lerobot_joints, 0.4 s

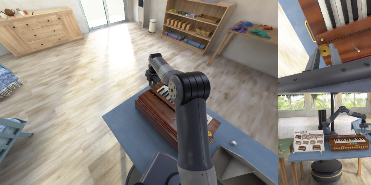R joints -47 55 48 0 77 -119, 474 442 212, 0 0 -100, -25 -97 0, 26. Torso joints 495. Base. Camera 2 202 775, 50 38 -78, 61 -79 0
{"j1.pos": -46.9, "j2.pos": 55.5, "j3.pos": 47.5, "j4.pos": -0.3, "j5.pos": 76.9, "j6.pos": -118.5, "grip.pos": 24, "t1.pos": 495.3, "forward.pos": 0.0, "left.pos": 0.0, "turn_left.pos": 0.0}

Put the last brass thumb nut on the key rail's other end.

{"j1.pos": -47.5, "j2.pos": 57.4, "j3.pos": 47.4, "j4.pos": -0.4, "j5.pos": 74.6, "j6.pos": -120.4, "grip.pos": 0, "t1.pos": 495.4, "forward.pos": 0.0, "left.pos": 0.0, "turn_left.pos": 0.0}
